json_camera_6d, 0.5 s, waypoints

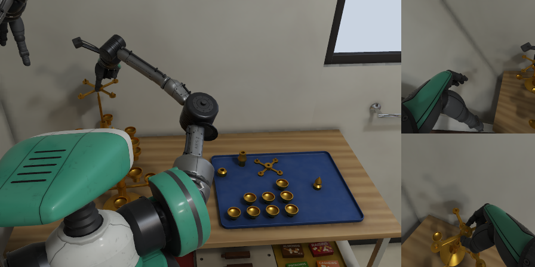R -351 -167 1328, -36 78 52, -8 -58 81, 13, tips 15 27 124, 15 66 125, 7 45 63, -10 43 56, -22 42 51. L -445 -195 919, -10 76 64, 75 48 -46, 96, tips 15 12 123, 21 -106 124, 4 -106 125, -13 -107 122, -28 -104 102. Base. Camera 967, 1 -81 -58
{"right": {"position": [-0.351, -0.167, 1.328], "rotation": [-0.931, -0.250, -0.264, -0.075, -0.578, 0.813], "gripper": 0.013, "thumb": [0.015, 0.027, 0.124], "index": [0.015, 0.066, 0.125], "middle": [0.007, 0.045, 0.063], "ring": [-0.010, 0.043, 0.056], "little": [-0.022, 0.042, 0.051]}, "left": {"position": [-0.445, -0.195, 0.919], "rotation": [0.654, -0.436, 0.619, 0.751, 0.478, -0.456], "gripper": 0.096, "thumb": [0.015, 0.012, 0.123], "index": [0.021, -0.106, 0.124], "middle": [0.004, -0.106, 0.125], "ring": [-0.013, -0.107, 0.122], "little": [-0.028, -0.104, 0.102]}, "base": [0.000, 0.000, 0.000]}

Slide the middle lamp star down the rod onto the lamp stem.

{"right": {"position": [-0.357, -0.104, 1.378], "rotation": [-0.931, -0.259, -0.256, -0.064, -0.577, 0.814], "gripper": 0.000, "thumb": [0.017, 0.046, 0.118], "index": [0.017, 0.048, 0.119], "middle": [0.007, 0.045, 0.063], "ring": [-0.011, 0.043, 0.056], "little": [-0.022, 0.042, 0.051]}, "left": {"position": [-0.444, -0.196, 0.919], "rotation": [0.654, -0.435, 0.619, 0.750, 0.478, -0.456], "gripper": 0.096, "thumb": [0.015, 0.012, 0.123], "index": [0.021, -0.106, 0.124], "middle": [0.004, -0.106, 0.125], "ring": [-0.013, -0.107, 0.122], "little": [-0.028, -0.104, 0.102]}, "base": [0.000, 0.000, 0.000]}
